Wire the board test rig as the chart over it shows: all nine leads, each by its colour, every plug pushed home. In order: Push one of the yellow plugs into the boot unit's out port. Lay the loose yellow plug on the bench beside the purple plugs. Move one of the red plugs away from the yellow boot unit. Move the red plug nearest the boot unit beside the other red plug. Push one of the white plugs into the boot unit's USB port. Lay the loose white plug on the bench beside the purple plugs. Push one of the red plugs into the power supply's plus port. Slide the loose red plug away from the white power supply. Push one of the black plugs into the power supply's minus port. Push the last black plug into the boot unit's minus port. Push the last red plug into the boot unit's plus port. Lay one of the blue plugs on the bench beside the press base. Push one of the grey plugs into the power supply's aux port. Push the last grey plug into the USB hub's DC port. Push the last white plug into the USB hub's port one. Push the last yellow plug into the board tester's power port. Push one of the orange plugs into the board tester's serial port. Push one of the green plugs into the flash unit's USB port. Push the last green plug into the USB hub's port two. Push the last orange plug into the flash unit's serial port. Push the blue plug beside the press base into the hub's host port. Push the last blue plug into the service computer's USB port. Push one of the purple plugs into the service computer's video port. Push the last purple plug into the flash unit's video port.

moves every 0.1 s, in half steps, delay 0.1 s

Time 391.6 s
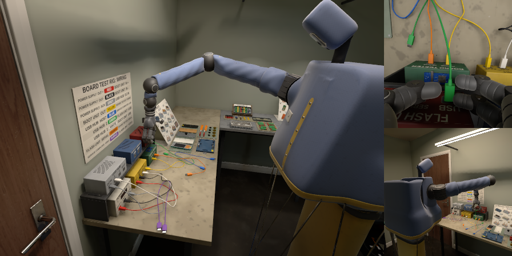C523 R442646537498600501485500401019t500478659i515520660m485519660e531523590

R501494496
R503484495e499494498
R510472494e504486501
R524460494499500498500e511484507
R534458494499500496500
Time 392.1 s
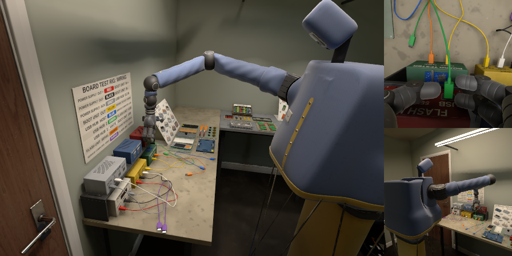C523 R443642536498600501485500401020t500478658i515520660m485521660e532521590

R524472494m500499500
R509490496
hold
hold
R503496497
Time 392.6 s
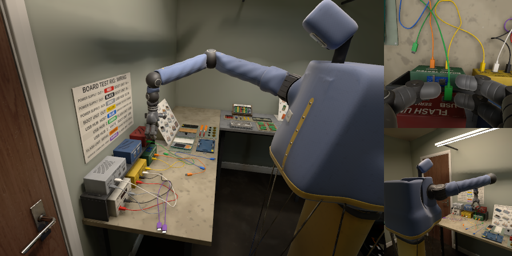C523 R447638536500600500485500401020t500478658i515520660m485521660e535518592

hold
R505494497
R505494497
R503496497
hold
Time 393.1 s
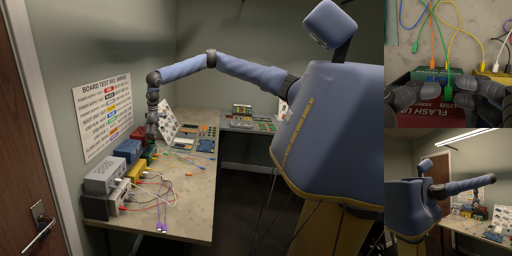C523 R447637536500600500485500401020t500478658i515520660m485520660e535518592

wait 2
R534496494
R566498500500502500500
R571502536500506500500e555508551
R560510573500512500500e562514555
R545528590498516500500e561526552
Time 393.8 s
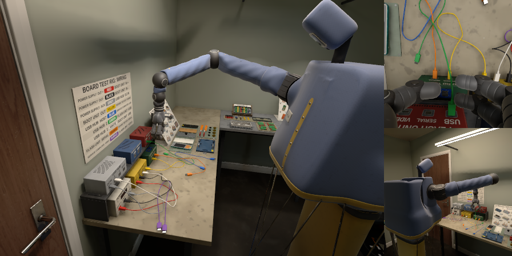C523 R458638539499600501483501401020t500478658i515520660m485520660e543519599

R532550586499516498500e546538540
R519576565500518498500e525542525
R513598538502518500500e507548512
R509598523502516500500e495548503
R508586517502512500500
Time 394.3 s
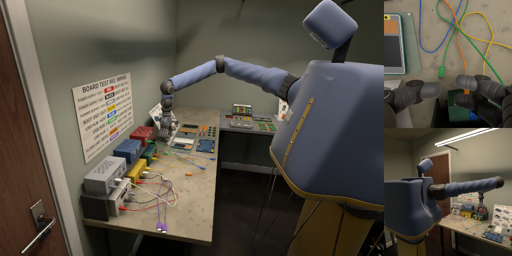C523 R466656559500600500467500406020t500478658i515520660m485520660e553528609

R507570512501508502500
R508552510500506502500
R505526505
hold
hold
